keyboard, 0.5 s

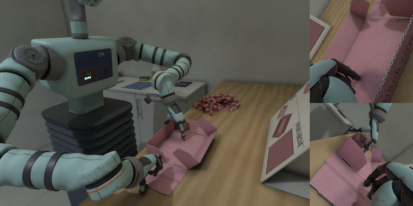R -33 367 399, 20 94 26, 57 -33 75, 32, tips 12 8 91, 13 68 92, 6 37 63. L 53 355 625, -10 98 18, -62 -20 76, 71, tips 7 24 96, 12 -84 105, 5 -37 63. Base. Camera 376, -3 34 94, 100 8 0

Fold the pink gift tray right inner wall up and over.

R> d2 r14 w3 x4 thumb 1 1 1 L> x1
